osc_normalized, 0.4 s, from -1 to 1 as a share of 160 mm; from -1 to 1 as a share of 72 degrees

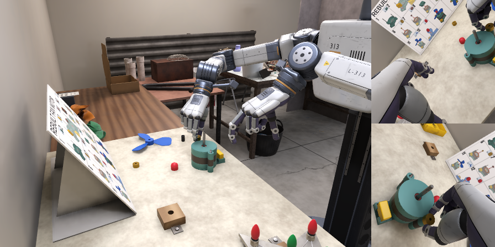R 585 -153 83, 3 -1 -100, 77 63 2, 9, tips 15 29 125, 15 63 126, 7 44 73, -10 40 66, -22 39 59. L 528 73 162, 0 0 -100, -94 34 0, 96, tips 15 11 123, 24 -104 125, 6 -104 125, -10 -40 66, -21 -39 60. Base. Camera 942 578 462, -36 -85 -38, -92 40 -2

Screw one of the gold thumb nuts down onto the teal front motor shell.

[0.005, 0.000, 0.002, 0.006, -0.002, -0.159, 1.00, 0.007, 0.080, -0.027, 0.014, -0.077, -0.028, 0.000, 0.000, -0.020, 0.001, -0.001, -0.020, 0.005, 0.006, -0.019, 0.000, 0.000, 0.000, 0.000, 0.000, 0.000, -1.00, 0.000, 0.000, 0.000, 0.000, 0.000, 0.000, 0.000, 0.000, 0.000, 0.000, 0.000, 0.000, 0.000, 0.000, 0.000, 0.000, 0.000, 0.000]
